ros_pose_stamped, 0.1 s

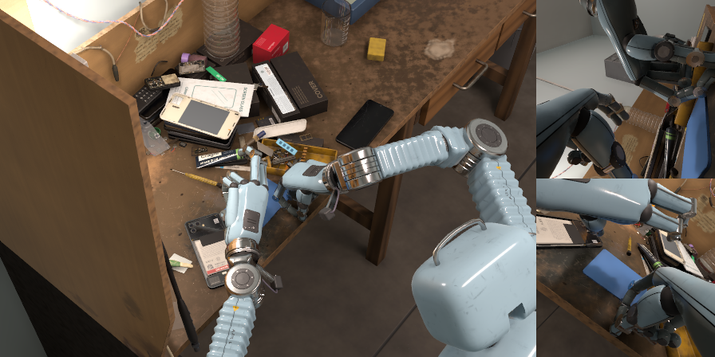R 655 -115 773, -21 0 -98, 98 1 -21, 0, tips 23 77 127, 24 92 125, 5 62 78, -10 58 73, -21 58 67. L 757 -40 844, 79 -21 -57, -22 77 -60, 108, tips 14 -29 126, 25 -155 128, 6 -155 127, -9 -63 72, -21 -61 62. Camera 79 683 2145, 39 -47 -79, -77 -64 0
right_pose: {position: {x: 0.6554, y: -0.1150, z: 0.7733}, orientation: {x: -0.701, y: -0.705, z: 0.074, w: 0.077}}
right_gripper: {position: 0.0000}
right_thumb: {thumb_x: 0.0226, thumb_y: 0.0768, thumb_z: 0.1273}
right_index: {index_x: 0.0238, index_y: 0.0924, index_z: 0.1247}
right_middle: {middle_x: 0.0054, middle_y: 0.0620, middle_z: 0.0784}
right_ring: {ring_x: -0.0098, ring_y: 0.0581, ring_z: 0.0726}
right_little: {little_x: -0.0206, little_y: 0.0577, little_z: 0.0668}
left_pose: {position: {x: 0.7573, y: -0.0396, z: 0.8444}, orientation: {x: -0.242, y: 0.853, z: -0.236, w: 0.397}}
left_gripper: {position: 0.1080}
left_thumb: {thumb_x: 0.0143, thumb_y: -0.0289, thumb_z: 0.1261}
left_index: {index_x: 0.0246, index_y: -0.1552, index_z: 0.1278}
left_middle: {middle_x: 0.0062, middle_y: -0.1552, middle_z: 0.1270}
left_ring: {ring_x: -0.0093, ring_y: -0.0628, ring_z: 0.0716}
left_little: {little_x: -0.0207, little_y: -0.0610, little_z: 0.0624}

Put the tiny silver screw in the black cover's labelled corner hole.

right_pose: {position: {x: 0.6537, y: -0.1156, z: 0.7728}, orientation: {x: -0.697, y: -0.709, z: 0.075, w: 0.077}}
right_thumb: {thumb_x: 0.0222, thumb_y: 0.0768, thumb_z: 0.1274}
right_index: {index_x: 0.0237, index_y: 0.0921, index_z: 0.1248}
right_middle: {middle_x: 0.0054, middle_y: 0.0617, middle_z: 0.0792}
right_ring: {ring_x: -0.0102, ring_y: 0.0580, ring_z: 0.0731}
right_little: {little_x: -0.0192, little_y: 0.0576, little_z: 0.0669}
left_pose: {position: {x: 0.7573, y: -0.0396, z: 0.8443}, orientation: {x: -0.242, y: 0.853, z: -0.236, w: 0.397}}
left_thumb: {thumb_x: 0.0141, thumb_y: -0.0286, thumb_z: 0.1260}
left_ring: {ring_x: -0.0096, ring_y: -0.0630, ring_z: 0.0712}
left_little: {little_x: -0.0199, little_y: -0.0611, little_z: 0.0623}
